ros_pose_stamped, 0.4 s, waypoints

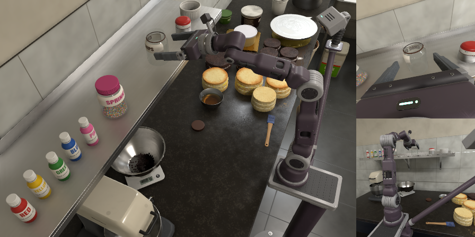R 634 -5 1461, 95 -3 -32, -3 -100 0, 110. Camera 174 739 2071, 34 -57 -75, -89 -45 -6
pose: {position: {x: 0.6341, y: -0.0050, z: 1.4614}, orientation: {x: 0.812, y: -0.012, z: 0.584, w: 0.008}}
gripper: {position: 0.1097}

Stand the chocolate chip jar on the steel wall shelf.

pose: {position: {x: 0.5773, y: -0.0034, z: 1.4658}, orientation: {x: 0.814, y: -0.012, z: 0.581, w: 0.008}}
